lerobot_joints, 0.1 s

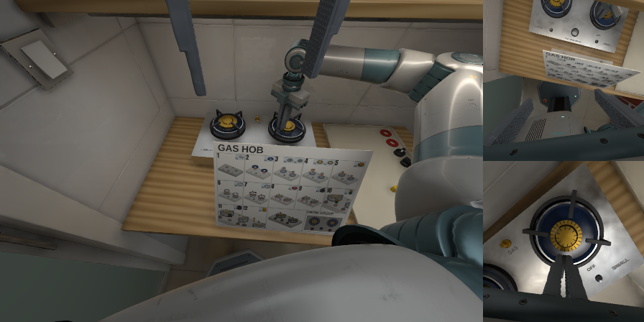R joints 94 54 -94 106 -88 89 -61, 585 -326 131, 0 0 -100, -92 -40 0, 8. L joints 130 2 -69 99 -46 101 -70, 310 -95 495, -1 -1 -100, 0 -100 1, 128. Torso joints 667. Base. Camera 127 -23 584, 57 -16 -80, -27 -96 0
{"right_j1.pos": 93.8, "right_j2.pos": 54.3, "right_j3.pos": -93.7, "right_j4.pos": 106.3, "right_j5.pos": -88.4, "right_j6.pos": 88.7, "right_j7.pos": -61.5, "right_grip.pos": 6, "left_j1.pos": 129.9, "left_j2.pos": 2.0, "left_j3.pos": -68.6, "left_j4.pos": 99.1, "left_j5.pos": -46.1, "left_j6.pos": 100.8, "left_j7.pos": -70.4, "left_grip.pos": 100, "t1.pos": 667.5, "forward.pos": 0.0, "left.pos": 0.0, "turn_left.pos": 0.0}

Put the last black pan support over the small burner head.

{"right_j1.pos": 93.3, "right_j2.pos": 54.2, "right_j3.pos": -94.0, "right_j4.pos": 106.7, "right_j5.pos": -89.3, "right_j6.pos": 88.3, "right_j7.pos": -60.9, "right_grip.pos": 0, "left_j1.pos": 129.9, "left_j2.pos": 2.0, "left_j3.pos": -68.6, "left_j4.pos": 99.2, "left_j5.pos": -46.1, "left_j6.pos": 100.8, "left_j7.pos": -70.4, "left_grip.pos": 100, "t1.pos": 667.7, "forward.pos": -0.1, "left.pos": -0.1, "turn_left.pos": 0.0}
